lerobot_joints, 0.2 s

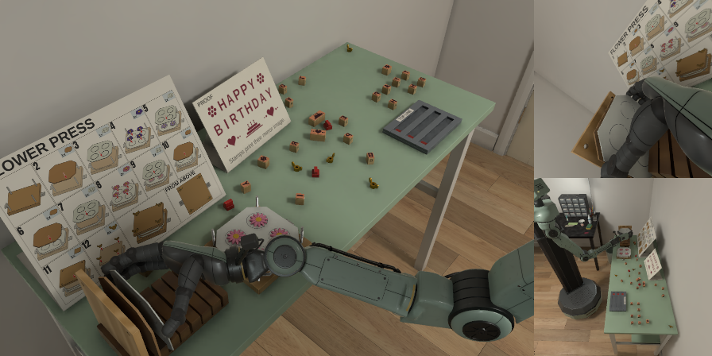R joints -80 21 82 50 -29 37, 80 760 118, -75 65 -12, 65 76 0, 115, tips 17 -27 140, 26 137 142, 5 138 144, -17 137 139. Torso joints 535. Base. Camera -359 512 823, 72 4 -69, 5 -100 -1
{"j1.pos": -79.7, "j2.pos": 21.4, "j3.pos": 82.1, "j4.pos": 50.4, "j5.pos": -29.2, "j6.pos": 37.1, "grip.pos": 100, "thumb_x.pos": 17.4, "thumb_y.pos": -26.9, "thumb_z.pos": 139.6, "index_x.pos": 26.3, "index_y.pos": 137.5, "index_z.pos": 142.1, "middle_x.pos": 4.6, "middle_y.pos": 137.6, "middle_z.pos": 143.5, "ring_x.pos": -16.7, "ring_y.pos": 136.9, "ring_z.pos": 139.5, "t1.pos": 534.7, "forward.pos": 0.0, "left.pos": 0.0, "turn_left.pos": 0.0}

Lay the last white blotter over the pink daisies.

{"j1.pos": -79.7, "j2.pos": 22.1, "j3.pos": 84.4, "j4.pos": 46.8, "j5.pos": -31.1, "j6.pos": 41.4, "grip.pos": 100, "thumb_x.pos": 18.6, "thumb_y.pos": -24.7, "thumb_z.pos": 140.1, "index_x.pos": 26.6, "index_y.pos": 128.9, "index_z.pos": 145.2, "middle_x.pos": 5.4, "middle_y.pos": 132.6, "middle_z.pos": 144.3, "ring_x.pos": -16.0, "ring_y.pos": 132.7, "ring_z.pos": 141.3, "t1.pos": 535.0, "forward.pos": 0.0, "left.pos": 0.0, "turn_left.pos": 0.0}
